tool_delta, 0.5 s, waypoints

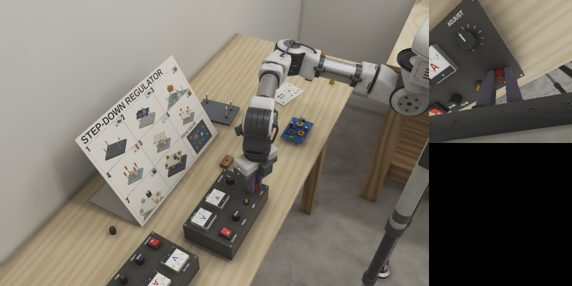R 76 847 709, -1 100 0, 77 1 64, 16. Base. Camera 930, -3 70 72, 100 4 0

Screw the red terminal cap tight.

R500500500500500627484 B500500500
